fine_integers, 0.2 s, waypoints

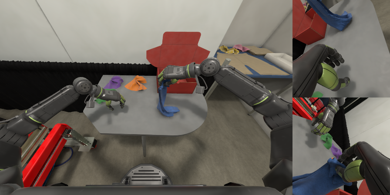R 514 -95 1012, 36 26 -89, 12 94 32, 2, tips 18 42 122, 22 61 126, 4 59 126, -13 52 121, -27 55 109. L 452 176 879, 0 0 -100, -37 93 0, 40, tips 15 -19 124, 21 -75 125, 4 -74 125, -13 -75 122, -28 -77 109. Base. Head 0 48. Camera 101 0 1359, 67 0 -74, 0 -100 0
51391,-9483,101176,2467,27487,4294,208,1840,4249,12183,2186,6061,12620,446,5854,12560,-1299,5226,12140,-2726,5460,10941,45233,17632,87879,5872,-30816,-16,4009,1472,-1932,12444,2070,-7457,12538,399,-7426,12528,-1272,-7519,12163,-2753,-7671,10903,0,0,0,-14,8367

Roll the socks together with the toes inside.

53087,-6860,99129,2577,27420,4297,0,1792,6308,11197,1988,4309,11969,477,4960,12140,-1297,5209,12135,-2707,5554,10943,45245,17673,87862,5862,-30780,80,4019,1485,-1907,12445,2067,-7465,12535,399,-7389,12517,-1268,-7523,12160,-2739,-7723,10901,56,49,1,-11,8366
